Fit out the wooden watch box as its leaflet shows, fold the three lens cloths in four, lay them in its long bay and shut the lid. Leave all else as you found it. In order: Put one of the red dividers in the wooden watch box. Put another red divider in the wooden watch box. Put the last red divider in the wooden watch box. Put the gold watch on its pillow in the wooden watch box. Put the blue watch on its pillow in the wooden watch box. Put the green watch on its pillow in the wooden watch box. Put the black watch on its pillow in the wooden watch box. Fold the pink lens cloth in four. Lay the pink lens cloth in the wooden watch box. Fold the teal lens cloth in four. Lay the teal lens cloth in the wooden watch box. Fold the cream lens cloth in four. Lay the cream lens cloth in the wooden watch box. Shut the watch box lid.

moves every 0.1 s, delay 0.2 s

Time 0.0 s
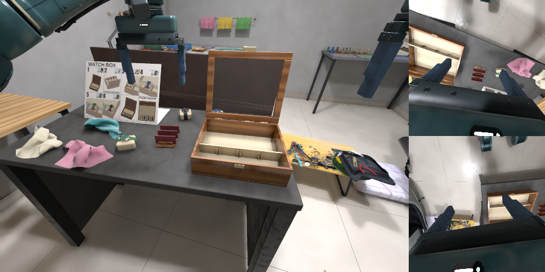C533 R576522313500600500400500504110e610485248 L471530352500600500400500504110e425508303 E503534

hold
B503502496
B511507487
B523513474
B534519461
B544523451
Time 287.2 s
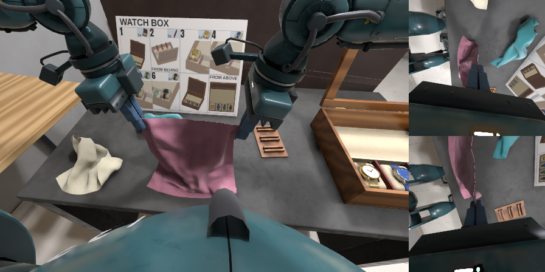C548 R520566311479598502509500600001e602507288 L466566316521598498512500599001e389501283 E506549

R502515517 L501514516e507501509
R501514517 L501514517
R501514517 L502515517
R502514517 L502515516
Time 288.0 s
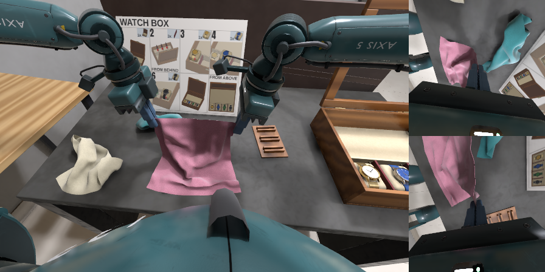C548 R521578326479598502509500600001e600516293 L468578330521598498512500599001e395505292 E506549

R500503503 L500504504
hold
R500500501
hold
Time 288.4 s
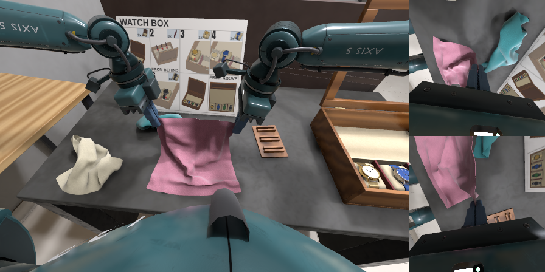C548 R521581328479598502509500600001e599518295 L468581333521598498512500599001e397506294 E506549

R500499500 L500499499
R500495497 L500494497
R500489495 L499489495
R500483492 L499483492
R500479490 L499480490
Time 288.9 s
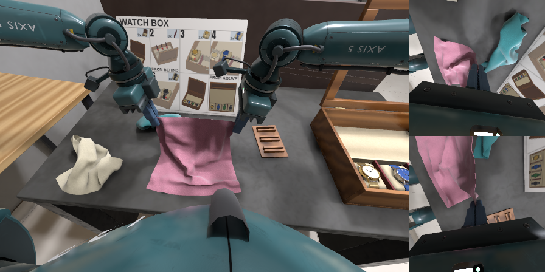C548 R521580328479598502509500600001e599517294 L468579332521598498512499599001e396506294 E506549

R500478489e502486494 L498478490
R500478490 L498477491
R500477491 L498477491
R500477493 L499477492
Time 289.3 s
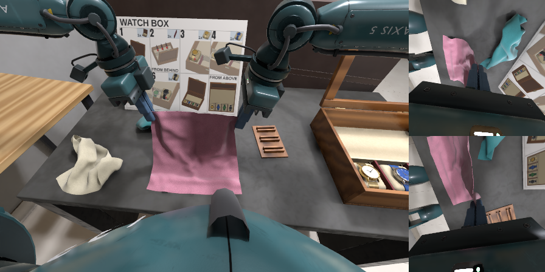C548 R521571323479598502509500600001e600513292 L467571328521598498512499599001e394503290 E506549

R500477495 L500476495
R499475497 L500476497
R499476498 L500476498e501490493
R499476499 L500476498
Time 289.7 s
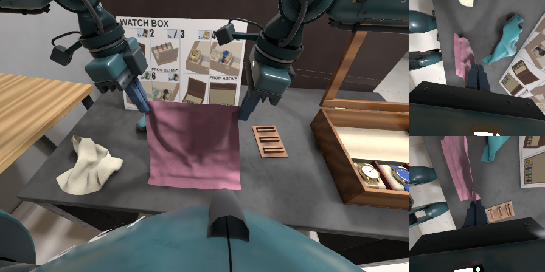C548 R521561321479598502509500600001e601509290 L467561325521598498512499599001e393500286 E506549

R500477499 L500477499
R500478500 L500479501
R500482502 L500482503
R501486505e496492498 L501486505
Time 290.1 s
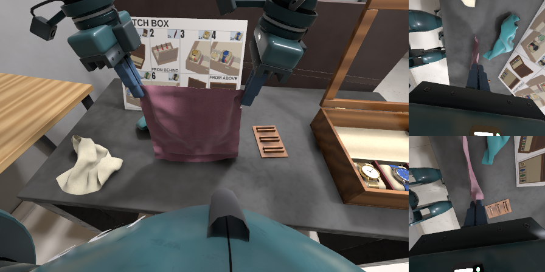C548 R521550320479598502509500600001e600505289 L467550325521598498512499599001e393497284 E506549

R501491506 L501491506
R501494507 L501494506
R500496506 L500496506
R500497504 L500497504
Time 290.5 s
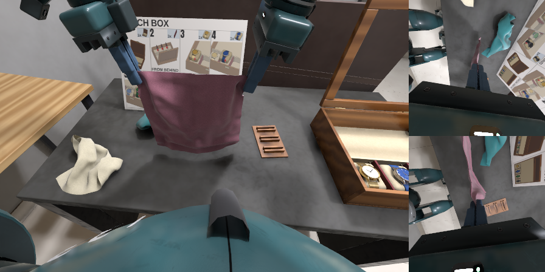C548 R521545322479598502509500600001e599501288 L467545327521598498512499599001e395495284 E506549

R500499502 L500498502
hold
hold
hold
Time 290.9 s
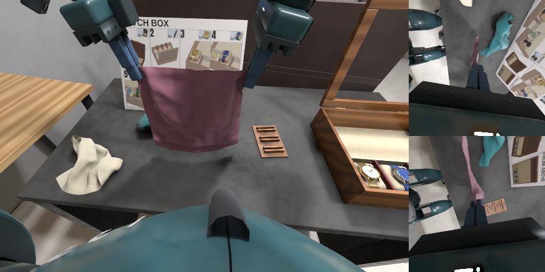C548 R521544324479598502509500600001e598501288 L467544328521598498512500599001e396494285 E506549

hold
hold
hold
hold
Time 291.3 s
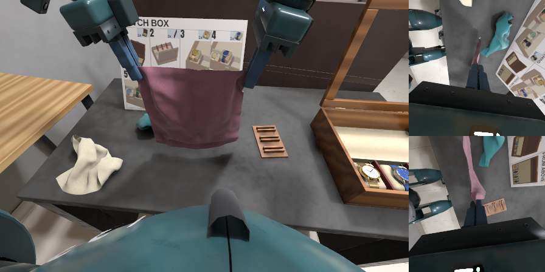C548 R521544324479598502509500600001e598501288 L467544328521598498512499599001e396494285 E506549

hold
hold
hold
R501502501 L500503501
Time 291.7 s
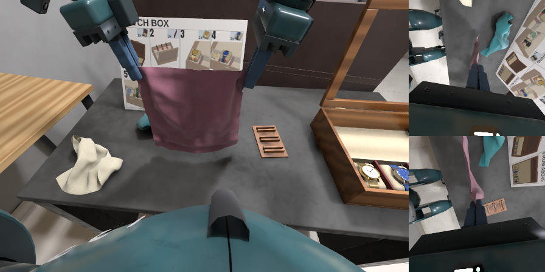C548 R521544324479598502509500600001e598501288 L467544328521598498512499599001e396494285 E506549

R501505502 L500505502
R501508503 L500508503
R501510503 L499510503
R502511502 L499511502
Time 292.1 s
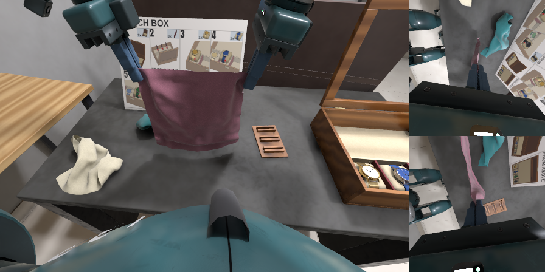C548 R521545324479598502509500600001e598502288 L467545329521598498512499599001e396495285 E506549

R502511501 L499511501
R501511499 L500511499
R499511497 L499511497
R499511494 L499511495
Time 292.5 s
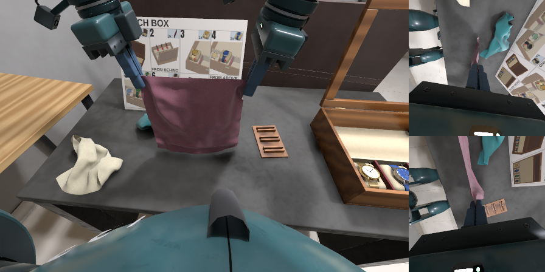C548 R522550325479598502509500600001e599504289 L466550330521598498512499599001e395496286 E506549

R499510492 L499511492
R499509489500500500500 L499510489
R499509487 L499509487
R499509485 L499508486
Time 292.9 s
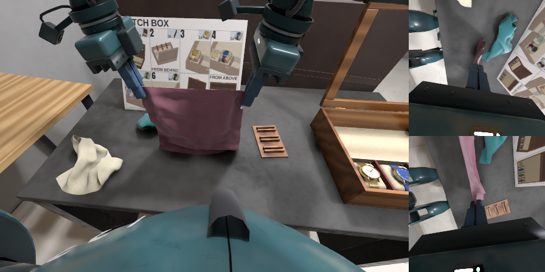C548 R522555322479598502509500600001e600506289 L466555327521598498512499599001e394498286 E506549

R499509485 L498509485e494500493
R499510484 L498510484
R499511484 L498511484
R498512484 L498512484
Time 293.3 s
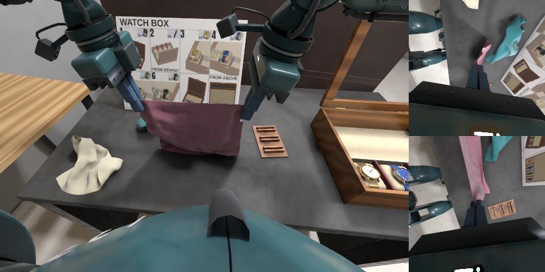C548 R521559316479598502509500600001e602507288 L466559321521598498512499599001e391499283 E506549

R498513484e502500498 L498513484
R499514483e502500498 L498514483
R499515483e502501499 L498514483
R498515484 L499515483
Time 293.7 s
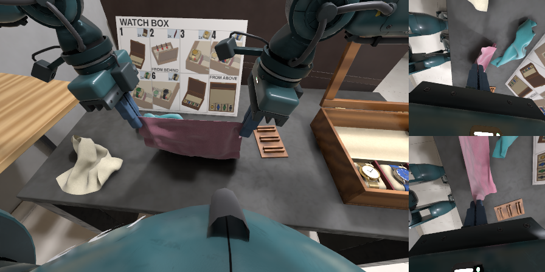C548 R521564309479598502509500600001e603507287 L465564314521598498512499599001e388501281 E506549

R498515484 L498515483
R499515483 L498515483
R499514483 L498514484
R499514484 L499515484
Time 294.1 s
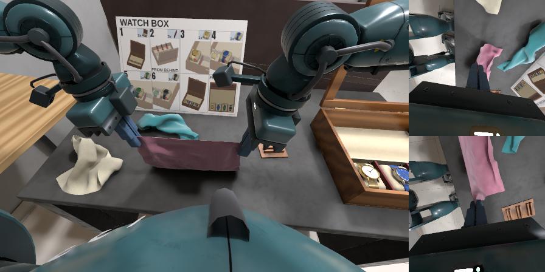C548 R520571302479598502509500600001e604508287 L464571306521598498512499599001e385503279 E506549

R498514484 L498515483
R498514484 L498514484
R499512486 L498512486
R499509489 L499509490
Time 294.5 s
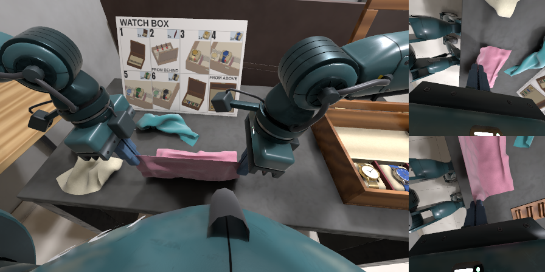C548 R519577295479598502509500600001e604510288 L464577299521598498512499599001e383506278 E506549

R499506493 L500506494
R500504496 L500503497
hold
R500500500
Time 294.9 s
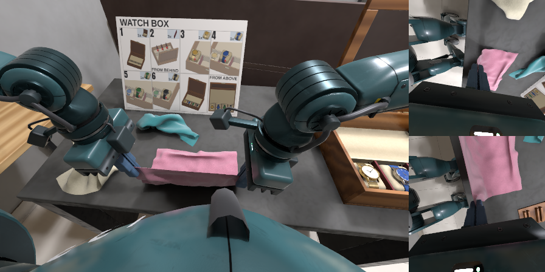C548 R519581290479598502509500600001e603511289 L464580295521598498512499599001e382508278 E506549

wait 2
R500500503499499500500 L500501502499499500500
R501501507 L500502505498499500500
R501503511498499500500 L501502509497499500500
R501503513497498501500 L501502512496499501500
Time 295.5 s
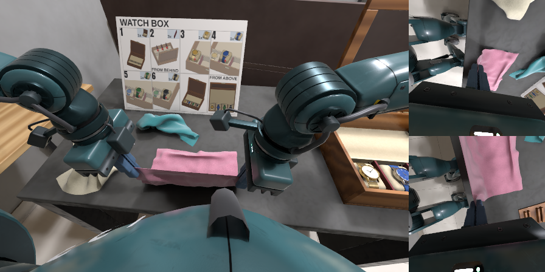C548 R519581291479598501508500600001e603511290 L464581296521598498511500599001e382508278 E506549

R501503514496498501500 L501503513496499501500
R501503514496499500500 L502504513496499500500
R501505514496499500500e498504503 L502504513496499500500
R501506513496499500500 L501505513496499500500
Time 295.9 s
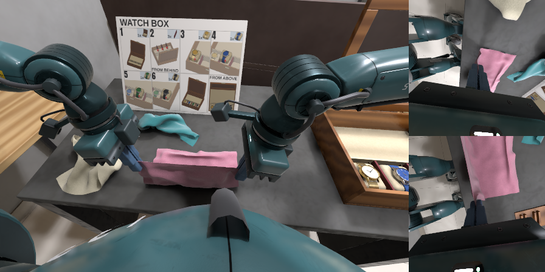C548 R519582296478598497506505600001e604514290 L464582300520598493510506599001e384508281 E506549

R501507513496499501500 L501507513496500501500
R501507514496499501500 L501508512495500501500
R502508515496500500500 L502508512495500500500
R501508514495500500500 L501508512496501500500
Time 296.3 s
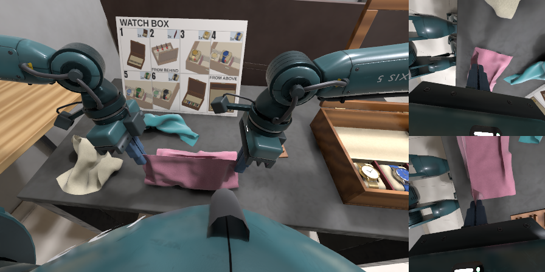C548 R520584302478597490504511599001e603517292 L464584306520597487509512599001e388508286 E506549

R501508513495500500500 L501508512496501500500
R501509512495500501500 L501508512495500500500
R501509512496499501500 L501509512496500501500
R501509511496499500500 L501509510496500501500
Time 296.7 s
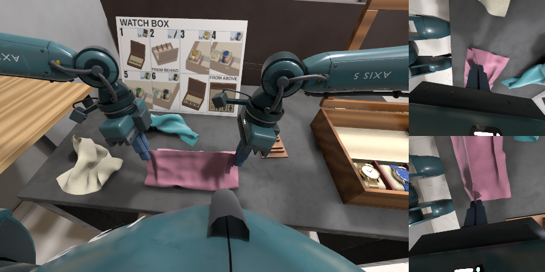C548 R520588308478596483503518598001e602521294 L465588311519596480510519598001e391510291 E506549

R501509510496500500500 L501510509496500500500
R501510510496500500500 L501510509496501500500
R501510510496499500500 L501509510496501500500
R501510510496499501500 L501509510496500501500
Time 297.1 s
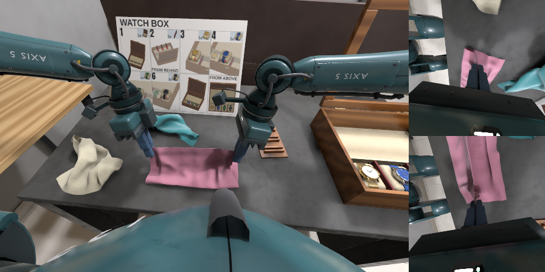C548 R521592313477595477502524597001e600525296 L465592315519595473510525596001e394512295 E506549

R501509510496500501500 L501509509496500501500
R501509509496500500500 L501509507497500500500
R501508507497500500500 L501509506497500500500
R500508506498500500500 L501508506497500500500
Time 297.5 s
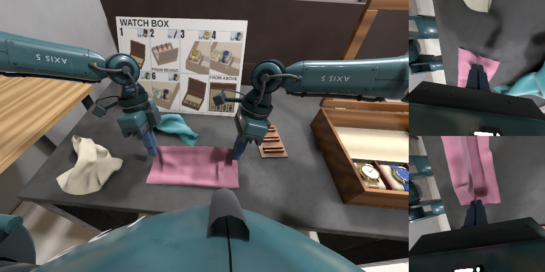C548 R521596317477593471501530595001e598529298 L466596319518593468511531594001e398515300 E506549

R501508505498500500500 L501508506
R501508505498500500500 L500508505498500500500
R500507505498500500500 L500507504
R500506504 L501506504498501500500
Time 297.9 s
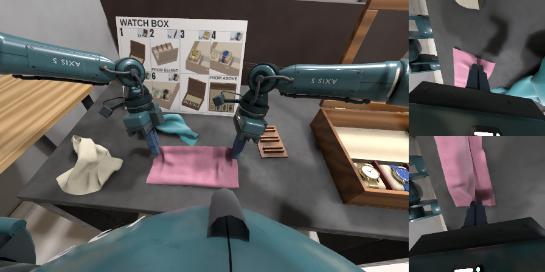C548 R521599320477592468501533594001e595532299 L466599322518592464511534593001e401518302 E506549

R500504503499500501500 L501505503
R500503502499500501500 L500504502
R500502501499500500500
hold
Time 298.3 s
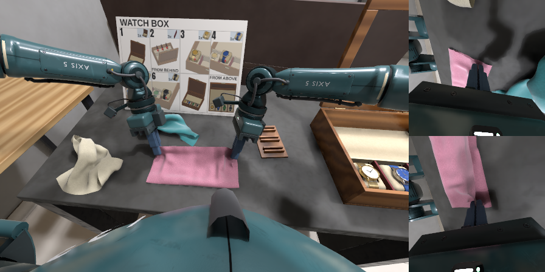C548 R521602322477591466501535594001e594534300 L466602324517591461512537592001e403520304 E506549

hold
R500500500
R500500500500500500514 L500500500499500500514
hold
